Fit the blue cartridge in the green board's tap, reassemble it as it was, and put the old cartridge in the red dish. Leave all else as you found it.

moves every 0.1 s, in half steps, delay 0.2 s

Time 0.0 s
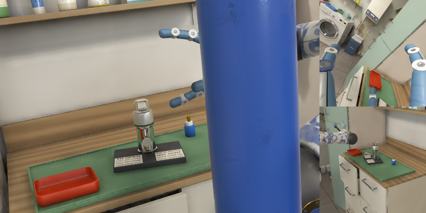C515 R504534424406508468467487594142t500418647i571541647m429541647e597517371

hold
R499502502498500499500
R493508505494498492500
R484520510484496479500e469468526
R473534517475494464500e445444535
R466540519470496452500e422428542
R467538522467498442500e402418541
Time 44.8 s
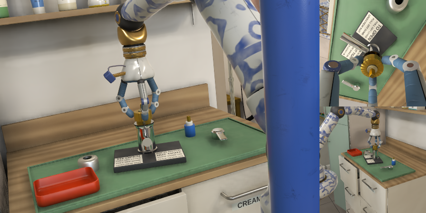C515 R480568495500600501476499597047t500468646i527516646m473516646e520492425

R500500500500396500500t500531483i463479474m538478473
R500498500501388498500t500531484m538479474
R502498501500386500500t500530485i465480476m537480475
R502498501500384500500e524504515
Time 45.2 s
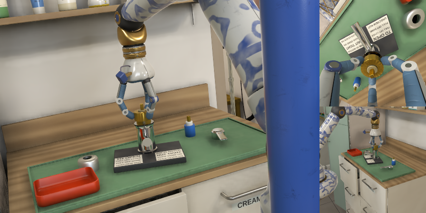C515 R480569495500600500429500570041t500471645i524514645m474514645e522492426

R502498501500386500500t500529485
R500498500502386501500
R500498500500386500500
R502500501500386500500
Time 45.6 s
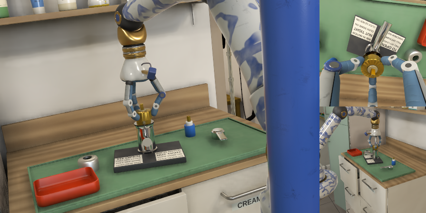C515 R480569495500600500400500495041t500471645i524514645m475514645e526493429

R499500502500384500500
R500500500502386501500
R500500500502386501500
R500498500500386500500
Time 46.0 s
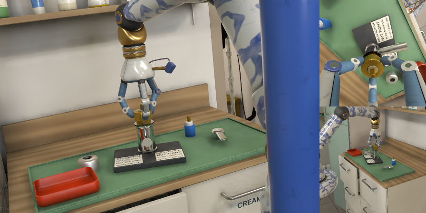C515 R480569495500600500437500422041t500471645i524514645m475514645e530494432

R499498502500388500500
R500500500500404500500i464480475m537479474
R500498500502424501500
R500494500500450500500
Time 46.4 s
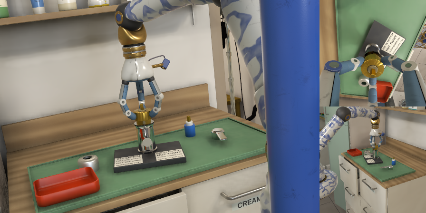C515 R480569495500600500514500401041t500472645i524514645m475514645e533496434

R500490500500472500500
R498494499500488500500
hold
hold
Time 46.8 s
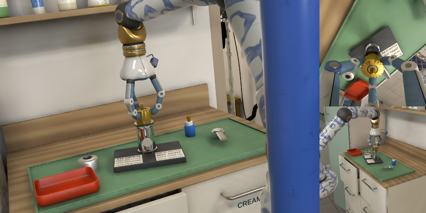C515 R480568495500600501552500415041t500472645i524514645m475514645e535497435

hold
R500476500
R503450500500504500500
R514436499500520500500
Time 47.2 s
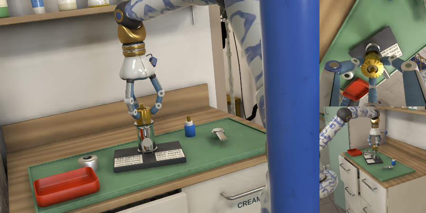C515 R480567495500600501554500416041t500471645i524514645m475514645e535497435

R530440498500540500500
R549466496500570500500
R563494495500592500500
R571512496500604500500
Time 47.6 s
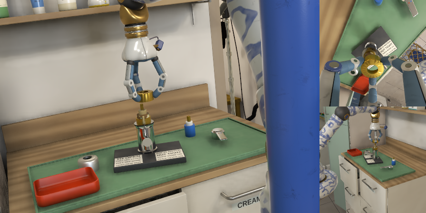C515 R484555495500600501535501406041t500471645i524514645m475514645e535494432

R569520494500604500500
R566526495498606499500
R565532496497604500500
R562540497500606500500
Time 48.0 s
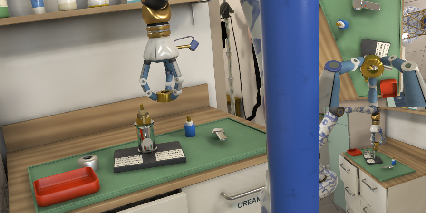C515 R498558493500600501462501408041t500471645i524514645m475514645e540487424

R561550495500606500500t500529486i464479474m538480473
R553562495500604500500
R549574496498604499500
R541586497498598499500
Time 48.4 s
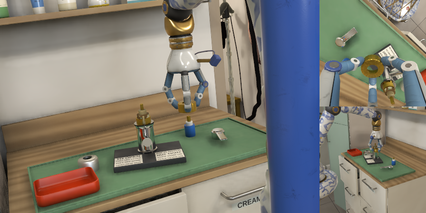C515 R511568492500600501408500460041t500471645i524514645m475514645e542484419

R533594498500588500500
R521586499500568500500
R511568499500546500500
R504550498500524500500
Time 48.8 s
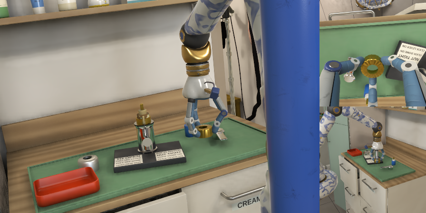C515 R519586492500600501404500526041t500471645i524513645m475515645e542486422

R501534498500510500500t500522490i470484482m530483482
R500518500t500508498i489494496m511494496
R500506500t500499500i500500501m500500501
Rt500499500i501500500m499501500
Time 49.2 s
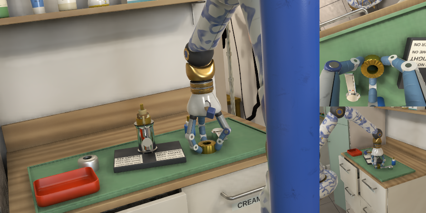C515 R520596492500600500409500542041t500471645i524514645m475514645e541489426

Rt500498500i501501500m499501500
Rt500498500i501501500m499501500
Ri501501500m499501500
hold
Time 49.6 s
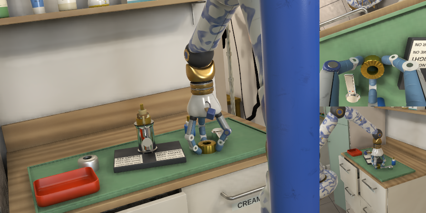C515 R520596492500600501409500542046t500468645i527515645m473516645e541489426

Rt500499500i501501500m499501500
hold
Ri501501500m498501500
hold
Rt500498500m498501501
R500496500t500496500i504503501m496503501
R500478500t500492501i507505501m494504502
R498456499t500499502i501501502m499501502
R496430499i497499501m502498501
R490412500i497498501
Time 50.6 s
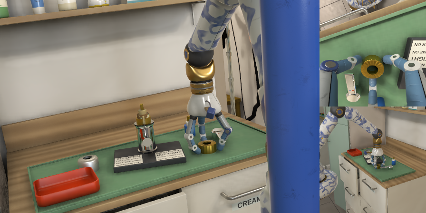C515 R520595492500600500409500542055t500464645i530517646m469518646e541488426

R477402502t500505500i496497500m505497500
R465404502t500505500i497498500
R448412504t500508498i490494497m510495497
R434422505t500502500i499499500m502499500
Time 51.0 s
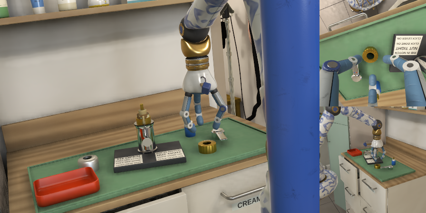C515 R518578492500600501409500542051t500466647i528516647m471516647e540484419

R420436507
R410450506i503502501
R401462507
R403476508
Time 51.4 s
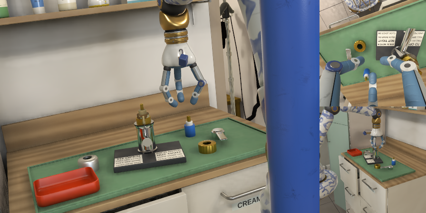C515 R505561493500600501409500542040t500471646i524513646m476514646e536484419

R411502508
R428528506e470528530
R459546503
R487552500
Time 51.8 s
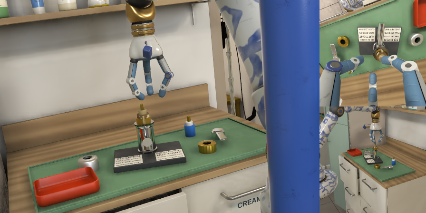C515 R485556494500600500409500542043t500470647i525515646m475515647e527490425

R500546500
R502534501
R500518500
hold
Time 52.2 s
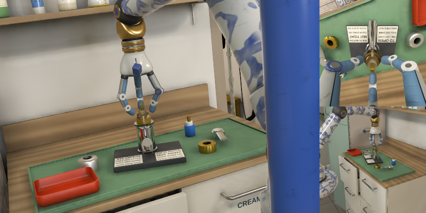C515 R480566495500600500409500542043t500470647i526515646m475515647e525493428

hold
hold
R502500501t500503500i498499500m503498500
R502502501t500504499i495497499m505497498
R502502501501500498500t500515495i482490492m519489492
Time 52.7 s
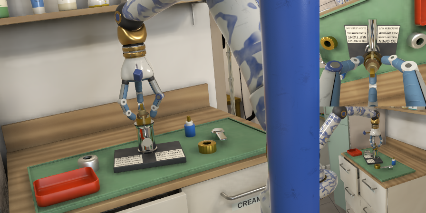C515 R480568495500600501409500542043t500470647i526515646m475515647e525493428

Rt500504500i497498500m503498500
Rt500506501i502501501m498501501
R500498500t500506498i490494496m509495496
Rt500519490i473485484m526485484
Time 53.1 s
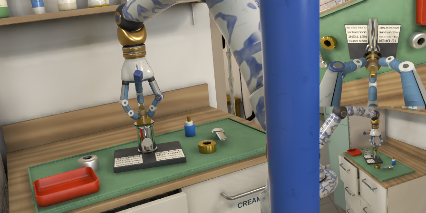C515 R480569495501600501409500542028t500477645i520511645m482510645e525493428

Rt500529481i462478469m537479470
Rm535480472
R500498500m535481472
R500490500t500527483m534481473
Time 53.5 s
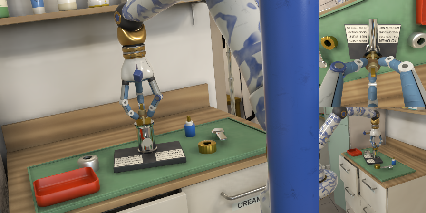C515 R480569495501600501409500542026t500479645i519511645m482510645e525493428

R500480500
R500468500
R501462498
R501462498
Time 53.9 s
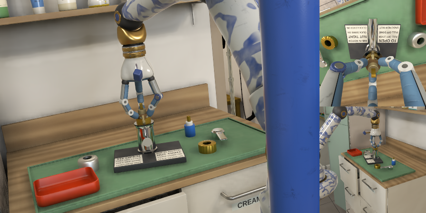C515 R480568495501600501409500542025t500480645i519511645m483510644e525493428

R500462500
R500470500
R500488500
R501500498
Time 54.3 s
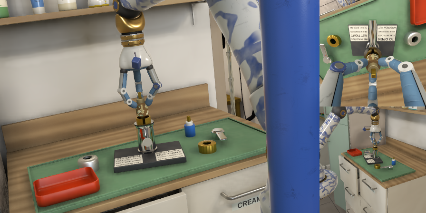C515 R480560495501600501409500542025t500480644i519511645m483510644e525492427

Ri463479470m534482474
hold
R498498499
R486494489502504504500
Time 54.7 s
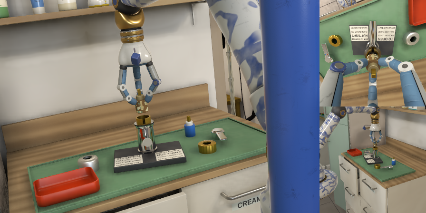C515 R480559495501600501409500542025t500480644i519511645m483510644e525492427

R472492474505512509500
R453502454509520515500
R438512439510526519500
R429516429509530523500
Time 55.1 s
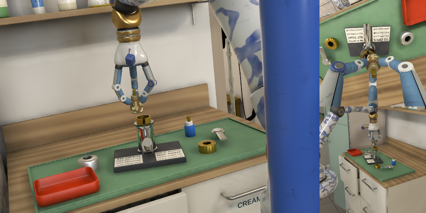C515 R476558492496600504412495547025t500480644i519511645m483510644e525490425

R427518428507532523500
R426520429505534522500
R423524430502534520500
R425528428499534517500
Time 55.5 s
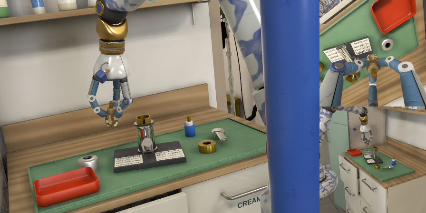C515 R460562477483598513426478564025t500480644i519511645m483510644e526483413

R428532431496536512500
R428538433489538504500i463479469m534483474
R431546439484540495500
R444548454480536484500
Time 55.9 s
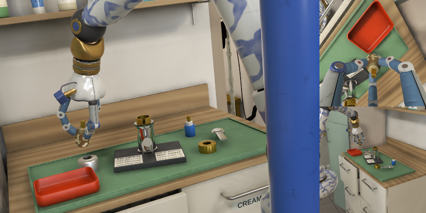C515 R444568463477596517448473581025t500480644i519511645m483510644e522482406

R463544470478530477500
R477538484478522477500
R486530491482516478500
R495516496490508487500
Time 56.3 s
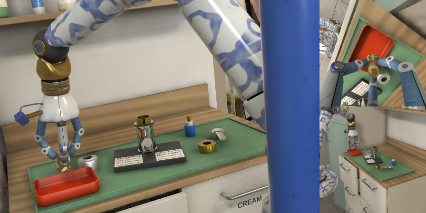C515 R434578454492599507468491594025t500480644i519511645m483510644e508489410

hold
hold
hold
R499520502
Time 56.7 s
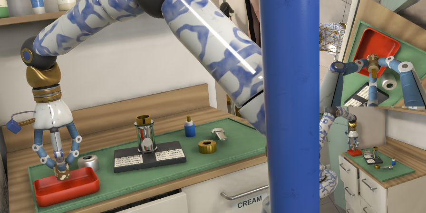C515 R433581453500600501472499596025t500480644i519511645m483510644e501495414

R499540502
R500546500
R500534500t501520489i469483478m527487483
R503518500t500507497i488493495m510495496
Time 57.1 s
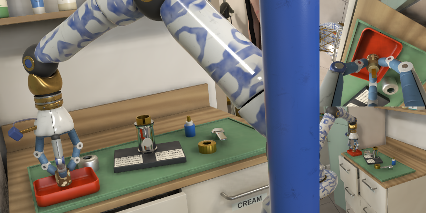C515 R432586453500600501472499596025t500480644i519511645m483510644e500496415

R502506501t500499500i500500501m500500501
Rt500499500i501501500m499501500
Rt500499500i501501500m499501500
R500504500t500499500i501501500m498501500
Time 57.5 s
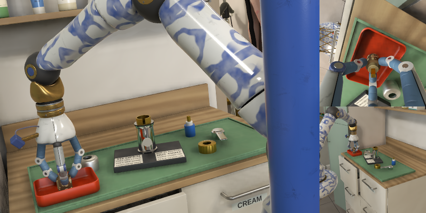C515 R433589453500600501472499596028t500478645i520511646m482510645e499497415

Ri501501500m499501500
hold
Rt500499499
hold
hold
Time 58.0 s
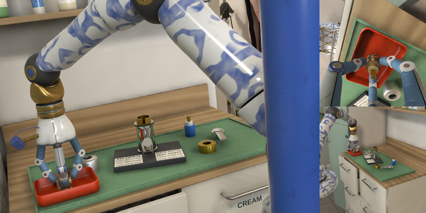C515 R433590453500600501472499596032t500476644i522513646m480512645e499497416

Rt500499501i501501500m497501500
Rt500497502i502501501m496502501
R500496500t500496502i503502501m495502501
R500476500t500496501m496502501
R503452503500502500500t500497501
R517430514506514508500i501501500
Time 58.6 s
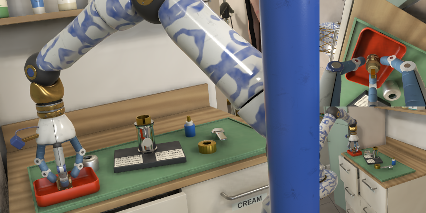C515 R433589453500600501472499596039t500473646i524514646m477514646e499497416

R534418528513528516500
R550418540515540523500
R559424551516548528500
R567434560513552529500
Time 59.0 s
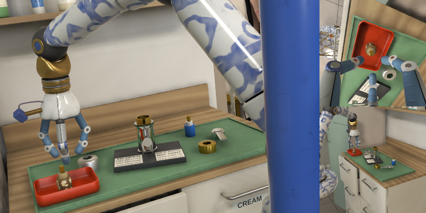C515 R437574457493599508486491599043t500470647i525515646m475515646e506491411

R573446565510552526500
R577460570505552519500
R579474575501550514500
R577486576498548512500
